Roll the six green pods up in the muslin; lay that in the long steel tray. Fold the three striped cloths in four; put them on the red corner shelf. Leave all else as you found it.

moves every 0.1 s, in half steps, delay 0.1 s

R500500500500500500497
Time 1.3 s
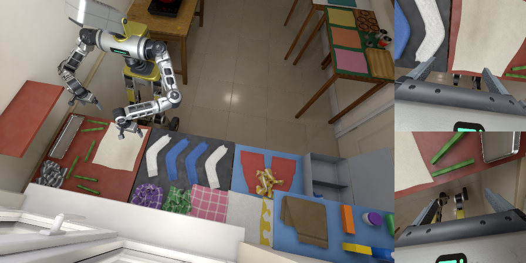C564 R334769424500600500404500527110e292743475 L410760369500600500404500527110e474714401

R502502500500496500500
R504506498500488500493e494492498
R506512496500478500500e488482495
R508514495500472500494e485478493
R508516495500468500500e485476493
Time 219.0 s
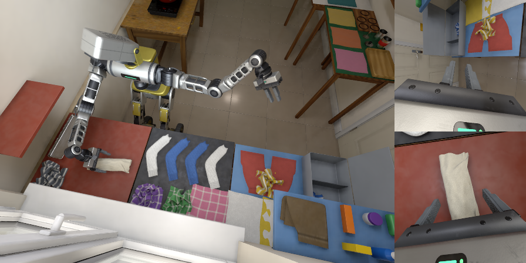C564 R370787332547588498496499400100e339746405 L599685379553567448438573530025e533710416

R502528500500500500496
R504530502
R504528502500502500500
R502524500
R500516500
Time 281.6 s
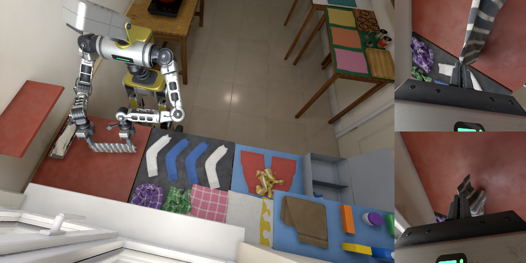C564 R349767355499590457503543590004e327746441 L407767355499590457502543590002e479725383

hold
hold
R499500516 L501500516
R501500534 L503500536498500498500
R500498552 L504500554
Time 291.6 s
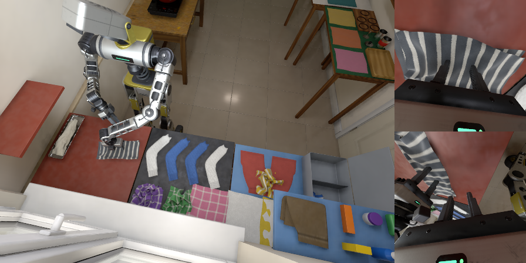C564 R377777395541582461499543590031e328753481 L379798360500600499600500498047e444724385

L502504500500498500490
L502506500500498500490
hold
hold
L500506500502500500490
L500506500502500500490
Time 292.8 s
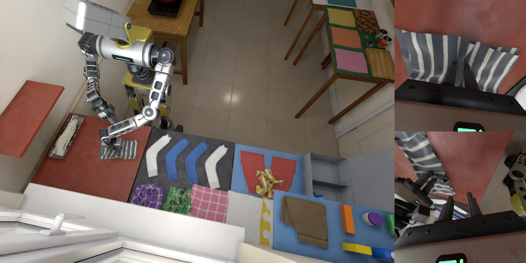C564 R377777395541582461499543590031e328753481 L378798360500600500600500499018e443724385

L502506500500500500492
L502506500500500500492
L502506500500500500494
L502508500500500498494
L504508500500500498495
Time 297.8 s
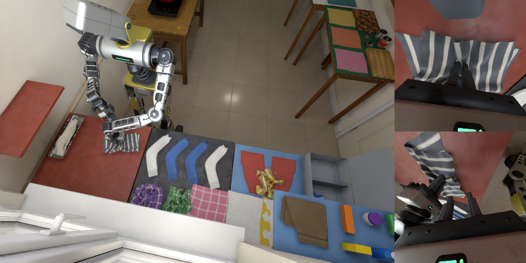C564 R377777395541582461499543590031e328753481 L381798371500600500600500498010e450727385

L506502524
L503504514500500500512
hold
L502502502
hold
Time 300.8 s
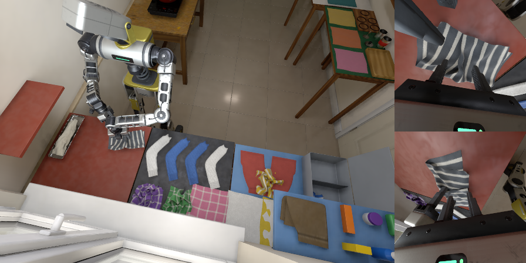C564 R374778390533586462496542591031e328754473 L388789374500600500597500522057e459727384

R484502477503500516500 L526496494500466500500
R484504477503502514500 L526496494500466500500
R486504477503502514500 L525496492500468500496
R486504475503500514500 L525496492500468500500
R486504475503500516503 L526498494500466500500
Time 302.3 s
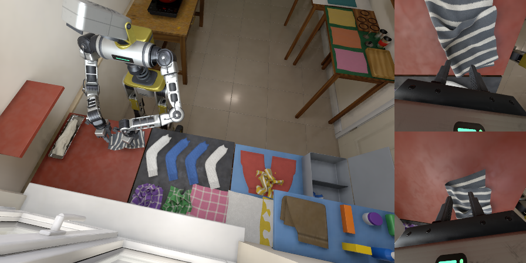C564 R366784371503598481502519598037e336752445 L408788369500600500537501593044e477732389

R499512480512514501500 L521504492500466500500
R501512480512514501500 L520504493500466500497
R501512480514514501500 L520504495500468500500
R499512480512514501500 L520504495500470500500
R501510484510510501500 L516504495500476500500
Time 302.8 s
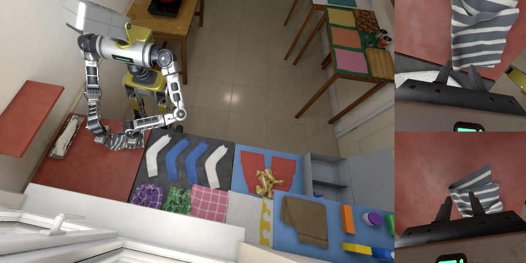C564 R366788366501600494516506599040e342749435 L413789367500600499506501600041e482734391

R501506490506506500500 L510502497500482500500
R500502496502504500500 L506500500
L502500500
hold
hold
R500508498 L500508500500498500500
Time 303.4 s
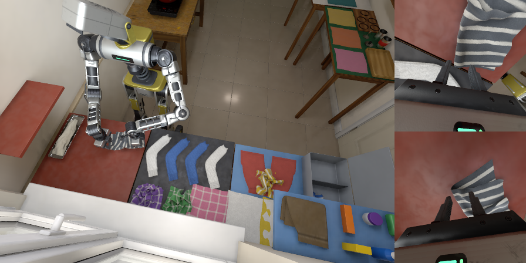C564 R366789363500600499522501598040e345747431 L416790366500600500492500600041e483735392

R500516498502498500500 L498514500
R502522498 L498522500502498500500
R502524496500498500500 L498524498502496500500
R502522496 L498520498
R502516498 L498514500500498500500
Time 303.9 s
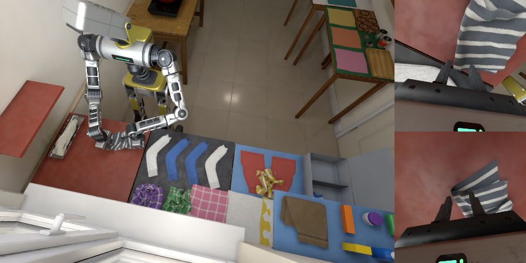C564 R366794362500600500520500598040e346747431 L416794366500600501490499599041e482736393

L498508500
hold
hold
hold
R498504500 L500502500
R500512500 L500508500
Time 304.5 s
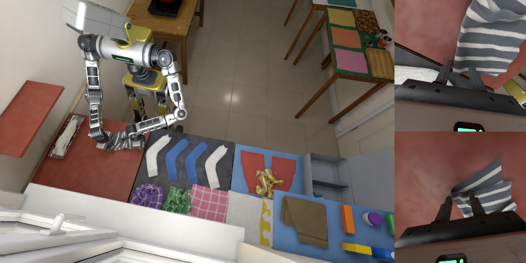C564 R367796362500600500520500598040e346747431 L415796366500600501489499599041e482737394

R500516500
R500510500
R500506500
R500508500 L500502500
hold
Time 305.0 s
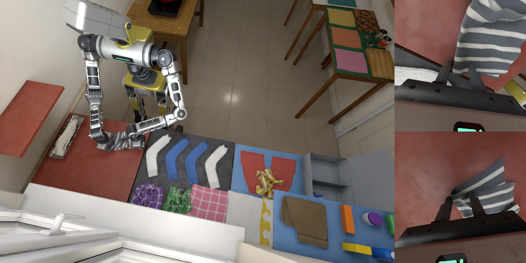C564 R367798362500600500520500598040e346747431 L415797366500600501489499599041e481737394

hold
R500506500500500500492 L500502498500500500491
hold
L500500500
R498506500500500500497 L500500500
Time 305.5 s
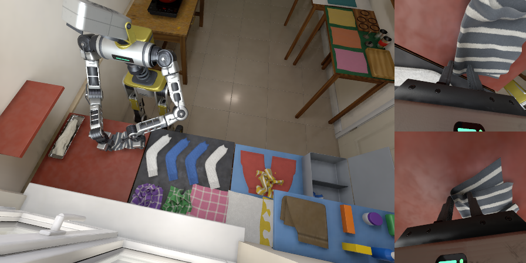C564 R367798362500600501520499598033e347747431 L415797366500600501489499599032e481737394

L500502500
hold
R500506500498500500490 L500502500500500500492
R500506500498500500490
R498506500500500500504
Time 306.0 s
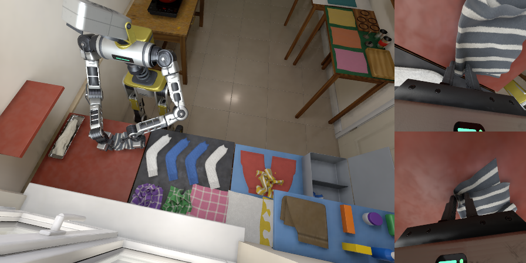C564 R367798362500600500520500598020e347747431 L415798366500600500489500599024e482737394

L500502498
R500506502500500502490 L500502498500500500490
R500506502500500502490 L500502500500500500490
hold
hold
R498506500500500500493 L500502500500500500493
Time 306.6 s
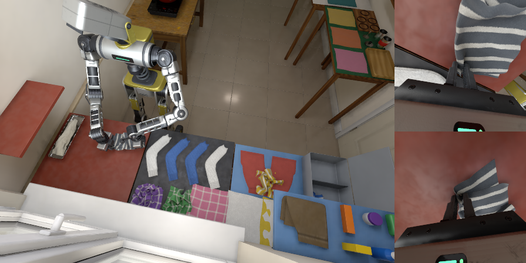C564 R367798362500600501520500598015e347747431 L415798366500600500489500599014e482737394

L500504500500500500493
R498508500
L500502498500500500504
L500502498500500500495
hold
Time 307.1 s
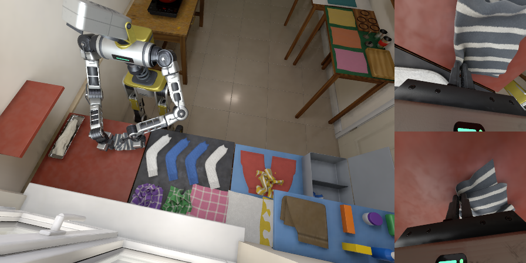C564 R367798362500600500520500598008e347747431 L415798366500600500489500599008e482737394

R498506502
L500504500
hold
L500502500
R498508502
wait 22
L500504500
hold
L500502500
hold
hold
hold
hold
hold
hold
hold
hold
hold
hold
hold
hold
hold
hold
L500504500
hold
L500502500
hold
hold
hold
R498500500500498500500 L500496500
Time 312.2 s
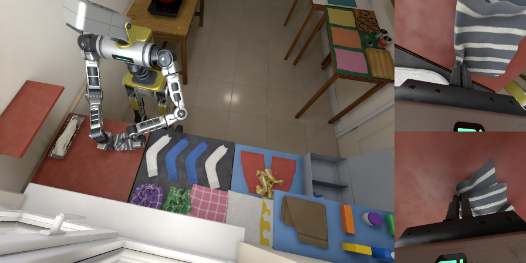C564 R367798362500600500520500598007e347747431 L415798366500600500489500599002e482737394

R496494500498496500500 L500490500498500498500
R494484500496494500495 L502482498496500498500
R492476501496492500500 L502476498496502498500
R492474499496492500500 L502474494494502500500
R490472497494494502500 L499472490492504501500
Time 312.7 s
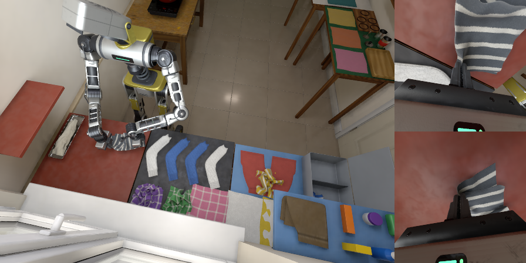C564 R365794362500600498515502599004e345747432 L416794366501600497490503599002e482736393

R485464493486494503500 L497464484488508499500
R483458491482492501500 L494458476482510499500
R481456491480492501500 L494456472480510499500
R481458489480494501500 L494456470482512499500
R481458485482494501500 L494458468482512499500
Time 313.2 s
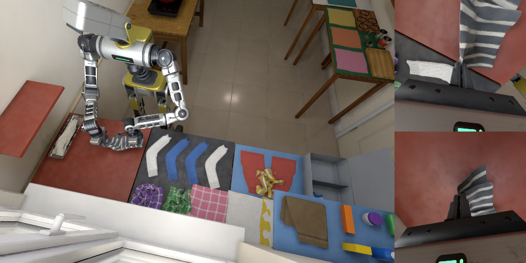C564 R361783360499598483508517598004e340748435 L415783360500599483498517598002e484733391

R481460481482494501500 L492460467480510499500
R480464473480498503500 L487466459478510500500
R480470469478504504500 L481468453478510502500
R479472465478508502500 L480472447480508503500
R479474463480510501500e488494497 L480474445480508503500
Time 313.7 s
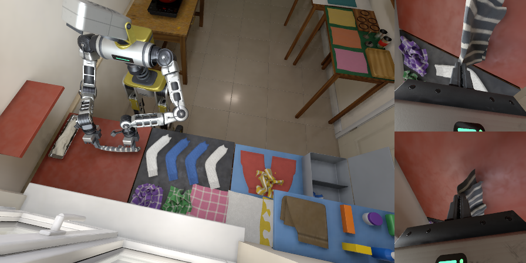C564 R355773353497593465507535593004e335747437 L411772349497593464507536593002e482728387

R479474461480508503500 L478474445478508502500
R479476461478508504500 L478476447480508501500
R477476462478508502500 L478474447480508503500
R479476463480508501500 L480476449480508503500
R484480471484506503500 L485480459484506501500
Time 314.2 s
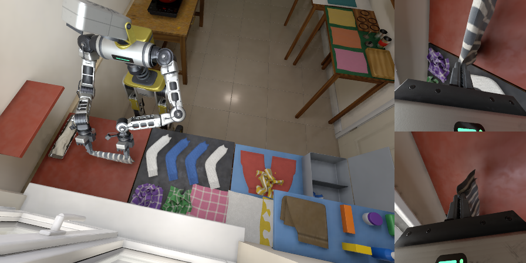C564 R350766343491585448513553584004e333746436 L405765334492585448513553584002e479725383

R489486481490504501500 L490486473488504501500
R493494490494502500500 L495494486
L498498496
hold
hold
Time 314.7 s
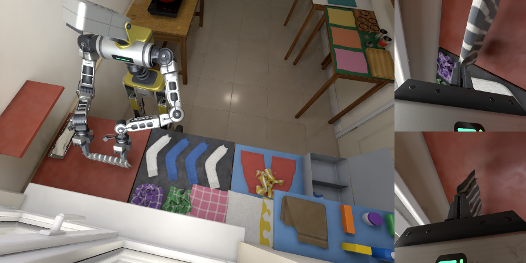C564 R347764339489581442515559580004e333745435 L403763329490581442515559580002e477724382

hold
hold
hold
hold
hold
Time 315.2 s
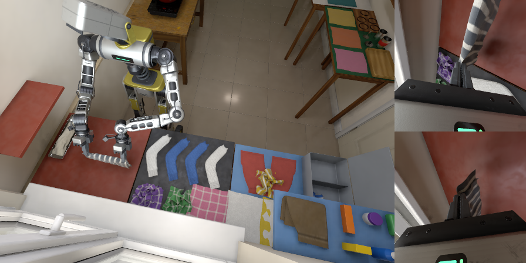C564 R347764339489581442515559580004e333745435 L403763329490581442515559580002e477724382

hold
hold
hold
hold
hold
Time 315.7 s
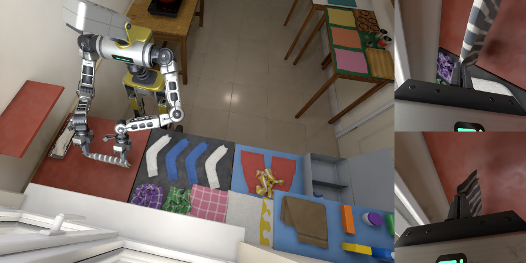C564 R347764339489581442515559580004e333745435 L403763329490581442515559580002e477724382

hold
hold
hold
hold
hold
R502506502496500500500 L502508504496500500500
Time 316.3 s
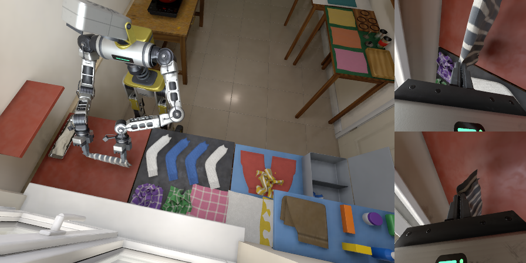C564 R347764339489581442515559580004e333745435 L403763329490581442515559580002e477724382

R503514508494500500500 L503516508494500502500
R503520514492500501500 L503524514494502502500
R505524518492500503500 L505528520492502503500
R508524525492502503500 L506526526492500503500
R508522529494502500500 L508524529494500500500
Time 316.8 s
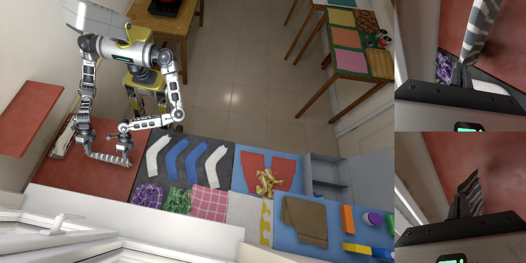C564 R348768342489578438514563577004e333749441 L404768332488578438514563576002e480727385

R506522530494500500500 L508522531494500500500
R506522532e491510537 L506522532494500500500
R506524534496500500500 L506522532496500500500
R506526534496500500500 L508524531496500500500
R506528534494500502500 L508528533496500500500
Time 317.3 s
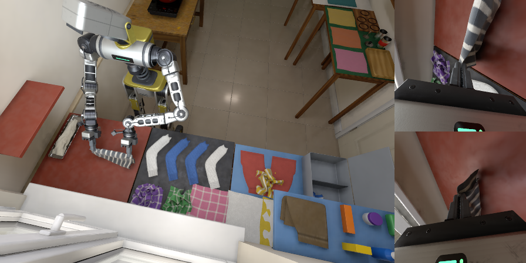C564 R350774351488575435514567573004e332752451 L406774340487574434514567573002e484731389

R508530533 L507530536496500500500e509514513
R509530535496500500500 L507532536496500500500e509512513
R506530534496500500500 L506532534496500500500
R506530534496500500500 L506530534496500500500
R506530534496500500500 L507530536496500500500
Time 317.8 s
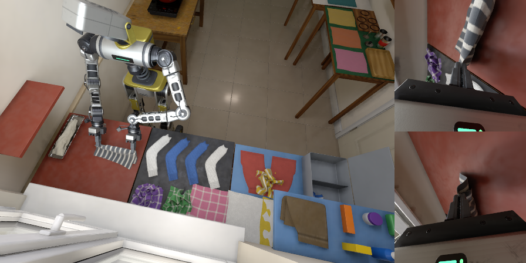C564 R352782360487572432513570570004e332755463 L408782350487572432513570570002e486735394

R506528534496500500500 L506526532496500500500
R506526532496500502500e497500534 L506524530496500500500
R504524530496500502500e496498532 L506524530496500502500
R504524528496500500500 L506524530
R506522528496500500500 L506524530496500500500
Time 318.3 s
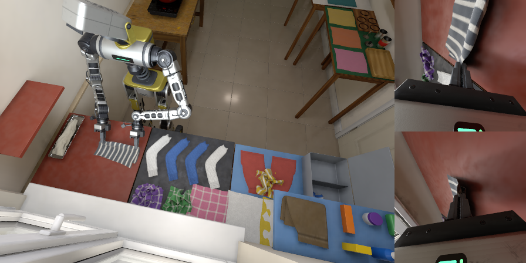C564 R354790369486569429513572568004e332756474 L410790359486569429513572568002e488740399

R506522528496500500500 L506522528496500500500
R506518524 L504518522
R503512516498500500500 L503514516498500500500
R501506508
L500502502
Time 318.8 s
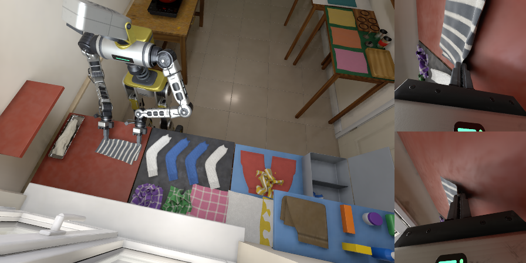C564 R355795376486567427513574566004e334756482 L411795365486567427512574566002e489742404

hold
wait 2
R502494500496496506500
R502488500495490514500
R502482500493486521500
R502478498492482525500
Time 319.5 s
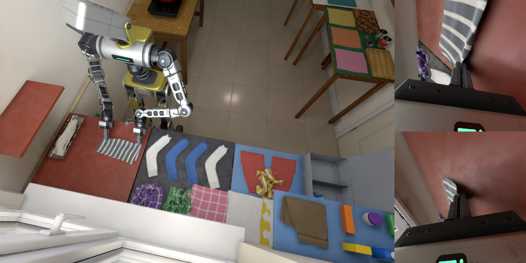C564 R356794376486565425506576565004e333755483 L411795366486567427512574566002e489743404

R506478500490482527500e480492501
R506476498490482527500e482494499
R508476497490482527500
R512476497492482529500
R512478497492484529500
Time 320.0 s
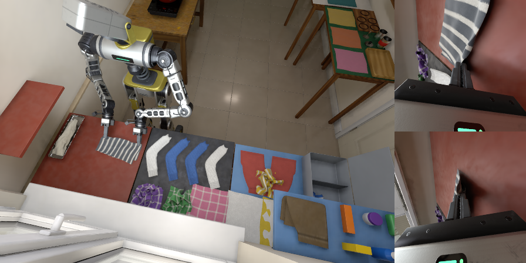C564 R357787376484554417476579556004e329754483 L411795366486567427512574566002e489743404

R512478497492484529500
R516478497492484531500
R518478497492486531500
R518480497494486531500e497500488
R520482497494486531500e495498486
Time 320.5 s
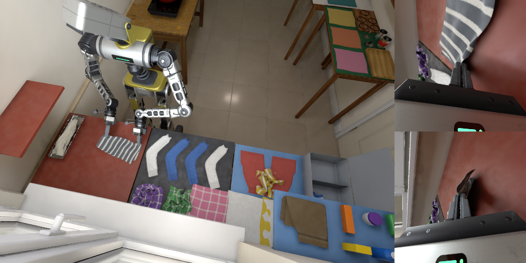C564 R361781375483543411446571545004e329754482 L411795365486567427512574566002e489743404

R522482496494488531500e501502486
R524484496496488530500 L500500500500500500510
R524484494496488532500 L500500500500500500508
R524484494496488532500 L500498500500500500508
R528486496498490532500
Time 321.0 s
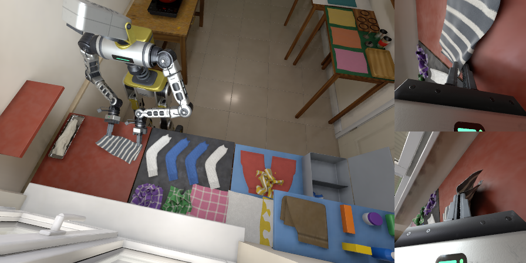C564 R367776374482534407422553534004e329754478 L411795365486567427512574566010e489743404

R530488494500490532500 L502502504500500500503
R530490494500490532500 L509490515
R528490496500490532500 L520478527502500498505
R530492496502490532500e510502475 L525464518504508496500
R532496494504490532500 L526462504505516492504
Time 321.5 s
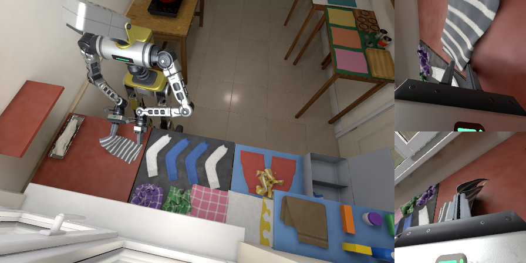C564 R375773372482527406407527525004e333756474 L413792368486567427513574566027e491742404

R533496492504490532500 L525464490505522486500
R532496494504490532500 L523468482507524483504
R532500494506490534500 L520470478509526483500
R532500494508492533500 L520470476509528481504
R532502494508492531500 L522470476509528481500
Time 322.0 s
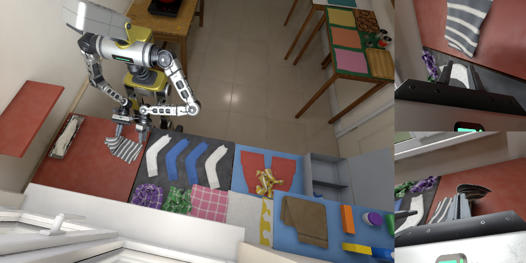C564 R384772370483526405402495517004e337757468 L420783366481573435535567565035e502731399

R532504496508490529500 L522470476509528483504
R530506496510490529500e514502475 L522470476509528483500
R530508494512490531500 L522470476507528481504
R530508494512490531500 L522470476507528481500e519448485
R528510496512490529500 L524470476509528483503
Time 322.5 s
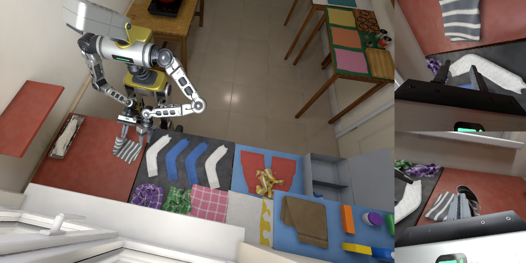C564 R393773369483530406407465506004e342758461 L426774359478582446563554556047e509718394

R528512496514488529500 L524470476509528483500
R526514494514488529500 L524470476509528481504
R524514494514488529500 L524468476509528481500
R524514496516488527500 L524468476509528483504
R522516496516488527500 L524470478509528483500
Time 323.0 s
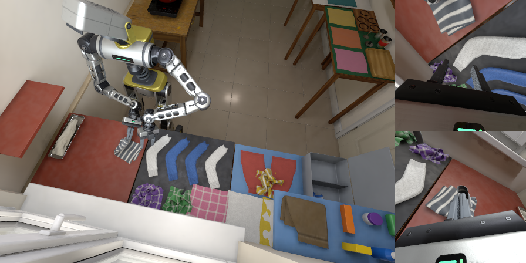C564 R400777367483536408421440491004e348758456 L433766353480589459584537540054e513705392

R520516497516486525500 L522472478507526483500
R510512497511492515500 L513482487503516490500
L504494496502504496500
hold
hold
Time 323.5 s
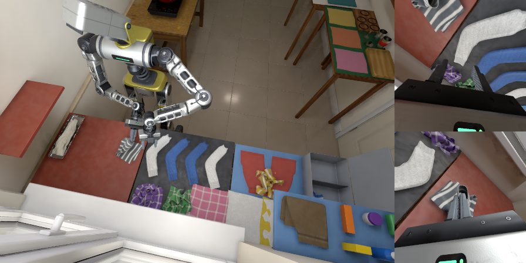C564 R404780367484543411433429477004e351757452 L437760349484593467593525526058e514700391

hold
R494494500498502494500 L490510503506498504495
R488488501497506486500 L478520504513496509485
R482484499496510478500e486500507 L466528504519494513500
R478482500494512474500e485502509 L458534507523492514491
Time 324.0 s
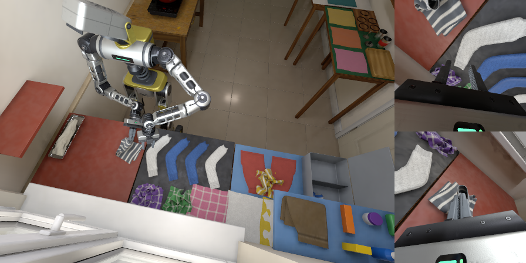C564 R402778367484543411428434481004e350757453 L434763349480594473591528530043e512701390

R476480500494514472500e487502513 L454536507525492516500
R478480502494514472500 L454534505525490516490
R478478500494514472500 L456536505525490516500
R476478500494514472500 L456536507523492516492
R476480500494514472500 L458538507519490513500
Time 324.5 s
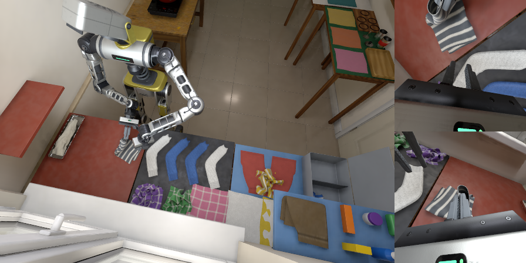C564 R396772367484543411411455495004e346758457 L421773351467594494584532545016e504708386

R476480500494514472500 L462540507515488509494
R476478500494514472500 L465540509510488505500
R478478500494514472500 L469542508506488502497
R482484499494510478500 L469544508506486500500
R488490501497506486500 L471542510506486500495
